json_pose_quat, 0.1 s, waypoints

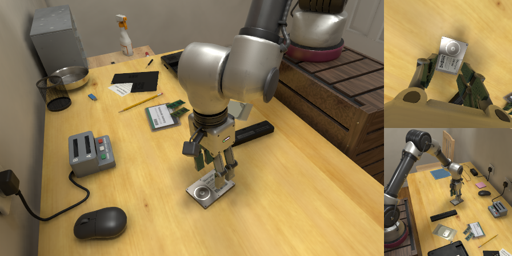R 755 201 66, -5 0 -100, 29 -96 -1, 55. Camera 928 559 515, -26 -73 -64, -93 38 -5
{"arm": {"position": [0.755, 0.201, 0.066], "rotation": [0.001, -0.989, -0.147, 0.026], "gripper": 0.055}}

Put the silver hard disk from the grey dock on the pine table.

{"arm": {"position": [0.762, 0.202, 0.060], "rotation": [0.000, -0.987, -0.159, 0.002], "gripper": 0.089}}
